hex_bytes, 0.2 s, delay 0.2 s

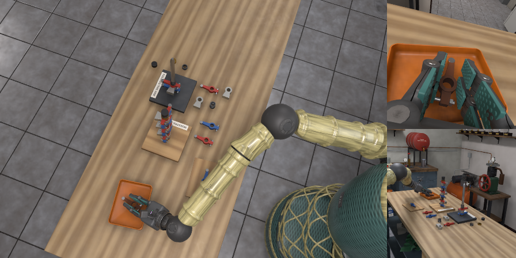R -172 1323 222, -75 50 44, 51 0 86, 26. Camera 1364, 4 93 37, 100 -4 0

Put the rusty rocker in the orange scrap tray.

7FA7FD803800800800FF8
